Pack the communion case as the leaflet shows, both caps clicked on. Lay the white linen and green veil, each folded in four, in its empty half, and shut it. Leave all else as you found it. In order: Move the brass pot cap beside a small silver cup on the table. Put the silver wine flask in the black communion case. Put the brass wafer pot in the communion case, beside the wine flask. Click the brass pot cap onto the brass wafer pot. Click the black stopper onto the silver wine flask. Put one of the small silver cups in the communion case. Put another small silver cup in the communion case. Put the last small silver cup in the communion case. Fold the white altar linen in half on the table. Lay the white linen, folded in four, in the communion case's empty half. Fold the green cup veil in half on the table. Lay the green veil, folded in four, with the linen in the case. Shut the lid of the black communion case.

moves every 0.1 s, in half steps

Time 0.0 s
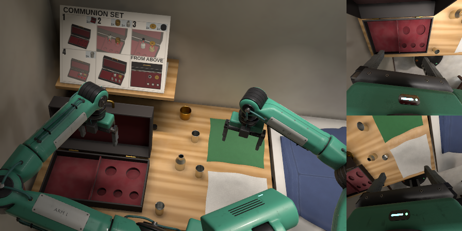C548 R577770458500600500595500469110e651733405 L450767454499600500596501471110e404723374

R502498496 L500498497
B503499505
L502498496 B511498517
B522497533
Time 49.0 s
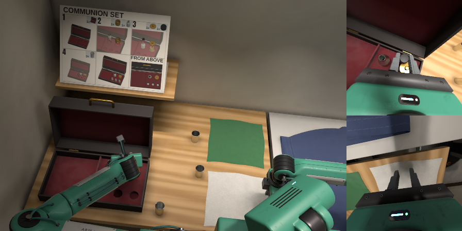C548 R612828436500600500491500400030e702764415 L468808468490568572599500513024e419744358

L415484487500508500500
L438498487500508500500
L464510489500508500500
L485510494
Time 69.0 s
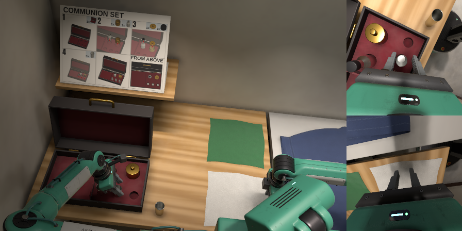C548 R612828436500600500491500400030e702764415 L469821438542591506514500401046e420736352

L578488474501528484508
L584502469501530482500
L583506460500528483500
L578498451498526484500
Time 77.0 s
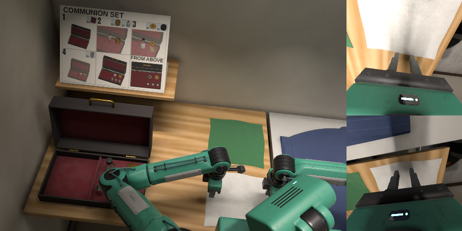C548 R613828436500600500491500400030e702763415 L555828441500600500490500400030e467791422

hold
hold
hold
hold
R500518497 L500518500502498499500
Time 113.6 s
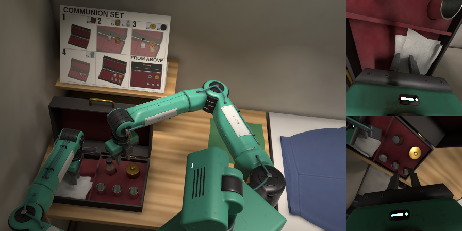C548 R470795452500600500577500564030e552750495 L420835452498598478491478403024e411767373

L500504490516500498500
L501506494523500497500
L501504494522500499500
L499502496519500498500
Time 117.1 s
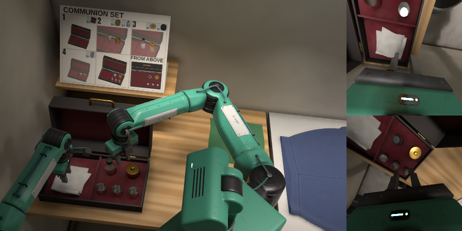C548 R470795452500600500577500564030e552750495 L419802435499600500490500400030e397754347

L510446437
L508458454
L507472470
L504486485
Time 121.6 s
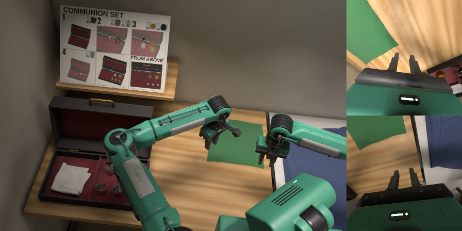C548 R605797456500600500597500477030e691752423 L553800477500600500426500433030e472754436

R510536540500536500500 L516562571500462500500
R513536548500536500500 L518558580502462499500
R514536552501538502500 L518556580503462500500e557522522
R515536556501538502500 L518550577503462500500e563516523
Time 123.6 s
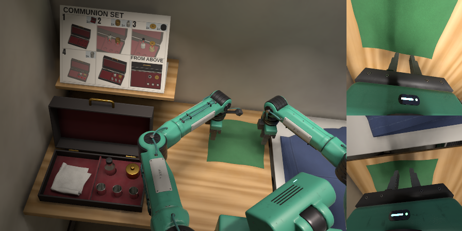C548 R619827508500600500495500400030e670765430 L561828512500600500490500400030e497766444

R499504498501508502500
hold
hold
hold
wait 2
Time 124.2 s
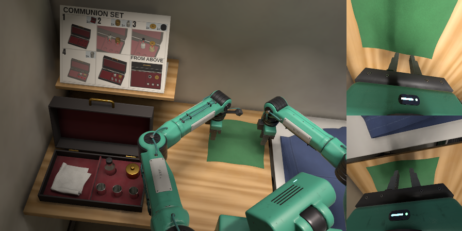C548 R619829508499600500491500400030e670766430 L561828512500600500490500400030e497766444

R505516504 L500516507500498500500
R509536508 L502536516
R509542508499500498500 L502542516500498500500
R508536507 L501536512
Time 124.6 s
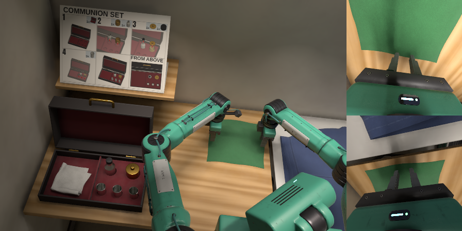C548 R620835510500600500491500400030e668769430 L561834515500600500491500400030e501769445

R504528502 L499530506
R500522497 L500524500
R500512497 L500512497
L500504497
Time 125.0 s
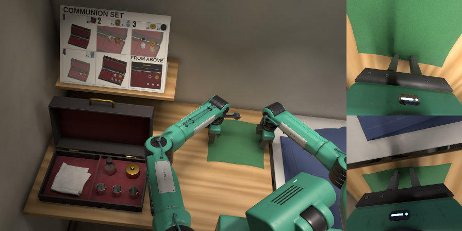C548 R620839510500600500491500400030e666771430 L561839516500600500492500400030e503772444

hold
R500504497500500500493 L500504497500500500493
hold
R500502497500502500493 L500504497500500500493
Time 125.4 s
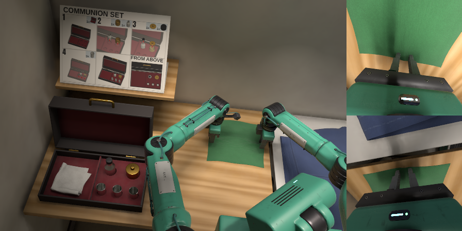C548 R620839510500600500491500400023e666771430 L561839516500600500492500400023e503772444

R500502497500502500493
R500504497500500500493 L500504497500500500493
R502504499500500500493
L500504497498500501497
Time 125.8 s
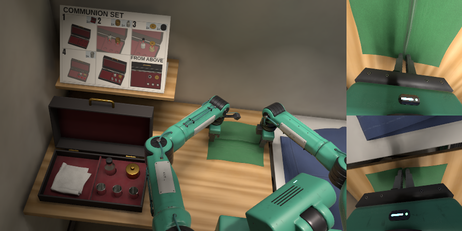C548 R620839510500600500490500400009e666771430 L561839516500600500492500400010e503772444

R503504498500500500497
L499504498500500500497
R500502497500500500497
hold
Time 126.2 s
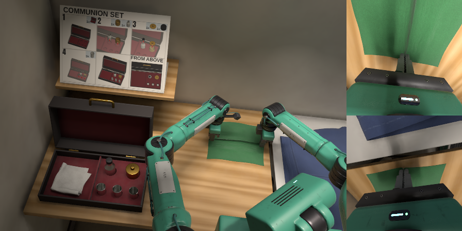C548 R620839510500600500490500400002e666771430 L561839516500600500491500400002e503772444

hold
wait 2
R501472492 L500472490e494484502
R502440483 L500440483e482468503
R501412474502500499500 L497412477e473458501
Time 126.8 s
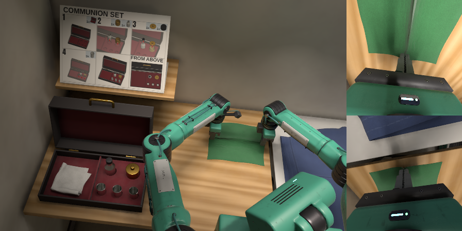C548 R620836509500600500490500400002e669768430 L561836515500600500492500400002e500768445

R497402467 L496402468
R498398464 L497400462500500500500
R497404460500500500500 L497404460503500500500
R499416448504500499500 L496414448504500499500
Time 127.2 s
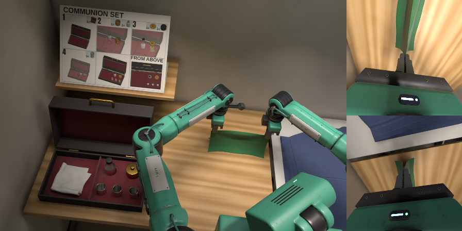C548 R620815503501600501490501401002e678758428 L561815509500600501492501400002e492759444

R498434434507500500500 L496432435507500500500
R495476421512500499500 L494476422510500500500e446488481
R495520414514500499500 L492520413514500499500
R495548414517500500500 L492548416516500498500
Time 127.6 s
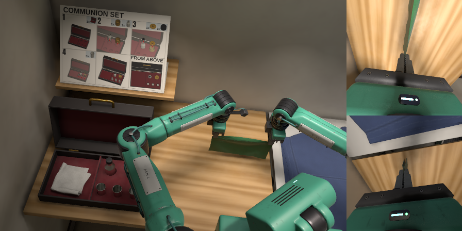C548 R618807486502599511490511401002e690756423 L559807492501599510492511401002e479756439

R494558419519500498500 L492558420519500498500
R495562424519500498500 L494564422519500498500
R496564425519500498500 L492566423520500497500
R496564422520500500500 L492564423522500499500
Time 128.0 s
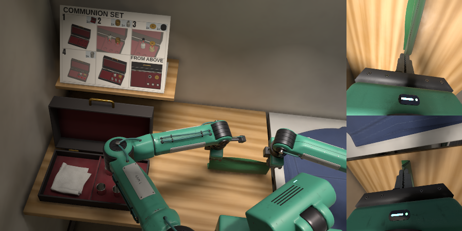C548 R617820469503597525491525404002e699763417 L558820476503597525492525404002e468764433

R495562421522500499500 L494562422520500500500
R496556422520500497500 L494556422519500498500
R494548426519500498500 L492550426519500498500
R496536438514502499500 L493538438514500499500e489524486
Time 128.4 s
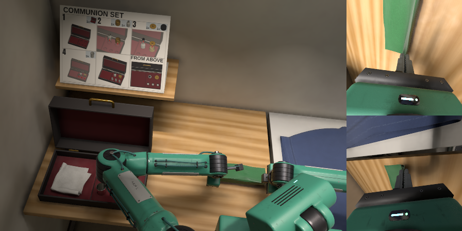C548 R615831455504592538491538408002e703772412 L557831461504593538492538408002e463772428

R498524454509502498518 L495524454510500500518
R500512477504500499500 L499512476506500501500
R500502493
hold
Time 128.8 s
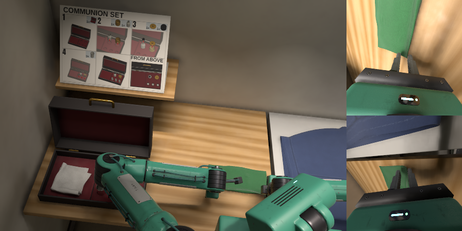C548 R615836447504590544491544411020e703775411 L556836453504590544492544411020e462775427

hold
hold
R500474480 L497472482
R498450461499496498500 L497448470500504500500
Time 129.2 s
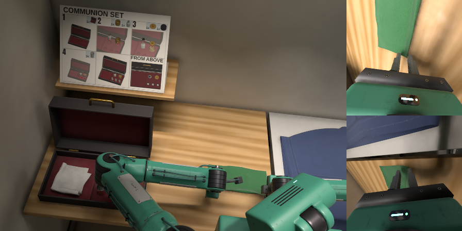C548 R615834446504590544491544411020e704774411 L556834452504590544492544410020e462774427

R495450451496486495500 L500448483496516501500
R494464449492474493500 L505464506491528502500
R492476456490468493500 L508476527490534503500
R489482463490468493500 L513482533490536503500
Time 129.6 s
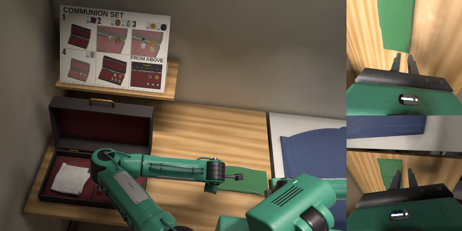C548 R613826436501592540508539408020e705769412 L556825452510592538476539411020e459767426

R486486468490468490500 L515486536490536503500
R484490472492466489500 L518490537491536504500
R481492479492466489500e483474518 L522492539491536504500
R480494483493466490500 L526492541492538506500
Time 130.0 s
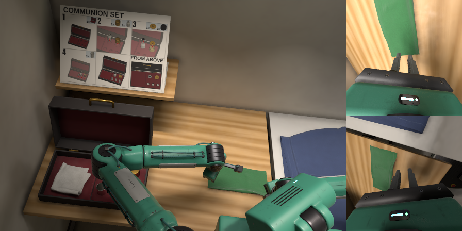C548 R609823430499594533534531411020e702765415 L560823461516595527451531418020e461763429

R477494490494466489500 L526494541494538505500
R474496492496466488500 L529496538494536505500
R470496497496466488500 L532498536493536508500
R470498503496466488500 L535498533493536508500e551488531
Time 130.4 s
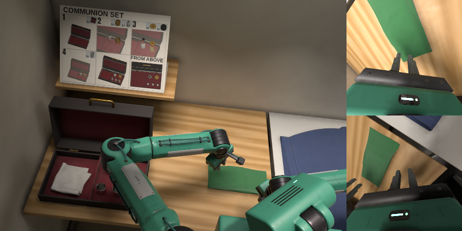C548 R604823429499596529558524422020e696761419 L566823470517597516429524434020e469762434

R470500507498466487500 L536498531494536509500
R468500511498466487536 L537498525496536508536
R466500515499466488500 L537502519496536508500
R465502524500466487500 L536502515497536510500
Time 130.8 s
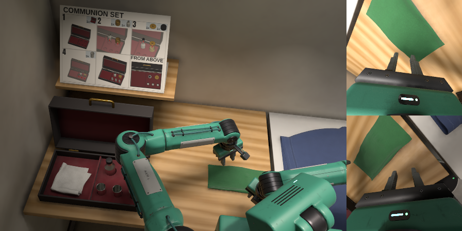C548 R598823431501596527576517437041e687758425 L573823475515599508414517452034e480760440

R467504530502466486500 L537504509497536510500
R469504531503464488500 L535506503497536510500
R471506537503464488500 L533506497497536510500
R473508541503466488500 L531508491498534511500
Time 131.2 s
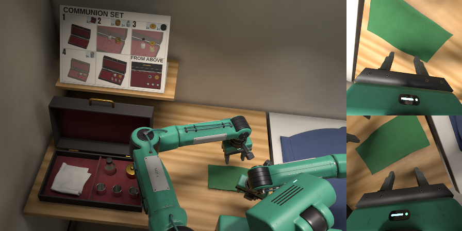C548 R590824440504596529592508462056e678755429 L582825477508600501402508480056e492760444

R477508545504466489500 L526510485500534510500
R481510544506468491500 L521512481502534509500
R488510537507474492500 L516510481500526507500e528496507
R493508528505480494500 L510508483499518506500
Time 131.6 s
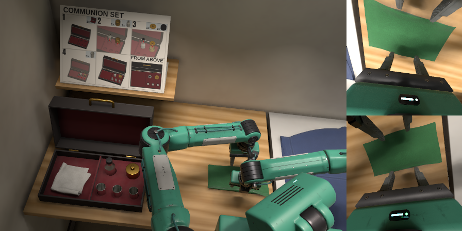C548 R586827449504594533599501485056e673753430 L587827474501600500400501504056e499759446

R496502515503488498500 L504502489500510503500
L501500494501504502500
R500498497500500500500
R500498497
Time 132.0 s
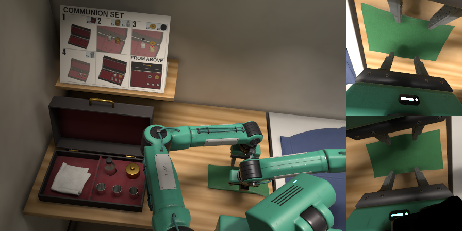C548 R586827451504594534600500490056e673753430 L587828473500600500400500508056e500759446

hold
hold
hold
R508518501 L498518497499502498500
R515536504 L495538496
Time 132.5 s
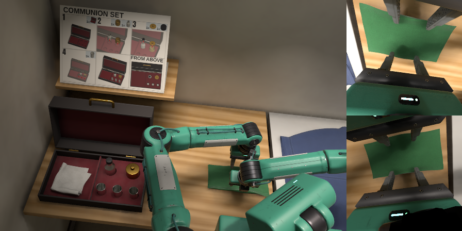C548 R587830452504594534600500490056e673753430 L587831473500600499400500509056e500760446

R514540505501500502500 L496542498
R510534503 L499534498502502499500
R504530499 L500528497
R502524499 L499522498
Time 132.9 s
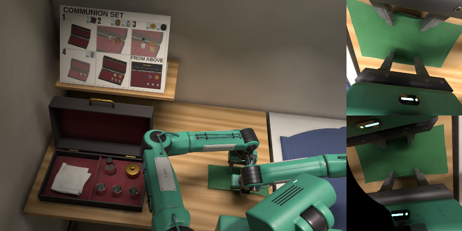C548 R588837453503594534600500490056e675758430 L587838473501600500401501510056e500765445

R500514497 L499512498
L500504497
hold
R502504499500500500493 L500504497500500500493
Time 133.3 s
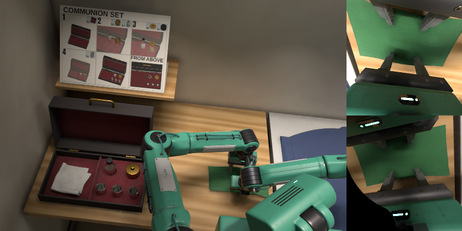C548 R588839452503594535600500490056e674759430 L587839473500600500401500510056e500765445

hold
R500504497498500501493 L500504497499500498493
L499504498499500498493
R500504500500500500493 L499504498500500500493
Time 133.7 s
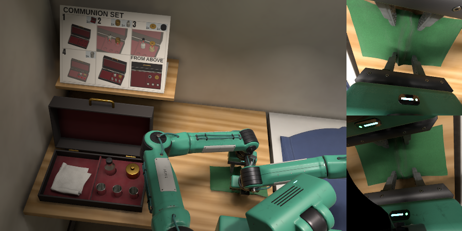C548 R588839452503594535600500490038e675759430 L586839473500600500401500510040e500766445

L500504497500500500493
R500504497500500500493 L500504497499500498493
L500502497499500498493
R502504499498500501493
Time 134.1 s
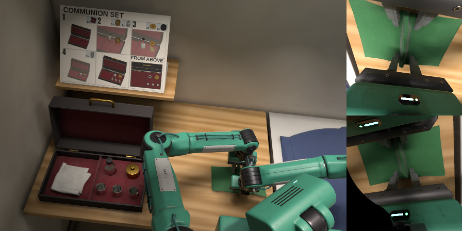C548 R588839452503594535600500490025e674759430 L586839473501600500401500510029e500766445

L500504497500500500493
R502504499500500500493
L500502497498500501493
R500504497499500498493
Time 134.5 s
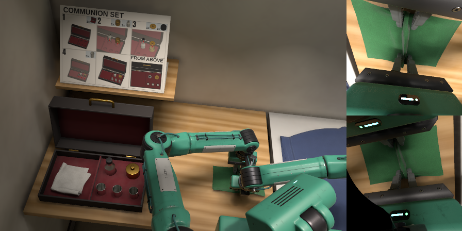C548 R588839453503594535600500490019e675759429 L586839473500600500401500510016e500766445

L500504497499500498493
R500504497500500500495
L499502498500500500497
R500504497500500500497
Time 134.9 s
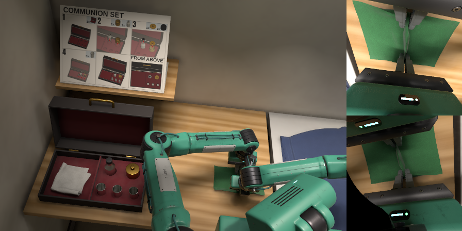C548 R588838452503594535600500490007e675759430 L587839473500600500401500510004e500766445

L499504498500500500497
hold
hold
R499502498498500501497 L499502498
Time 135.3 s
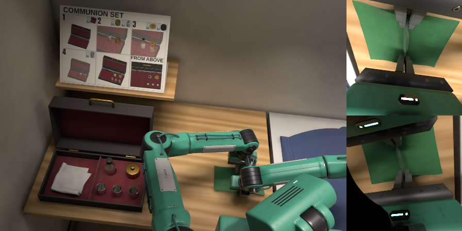C548 R588838452503594535599500490006e675759430 L587839473501600500401501510003e500766445

R499496498 L499496498
R500490497 L499488498
R500490497
hold
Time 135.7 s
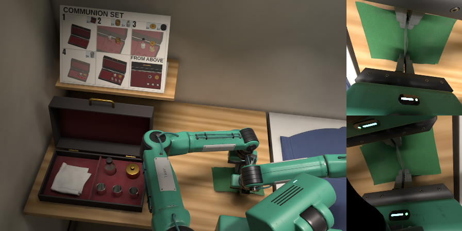C548 R588837453503594534600501490004e675758429 L586838473500600500401501510003e500765445

hold
R502498499
R502494499 L502494499
R500472497 L502472499
R500448497 L502444499e501468504
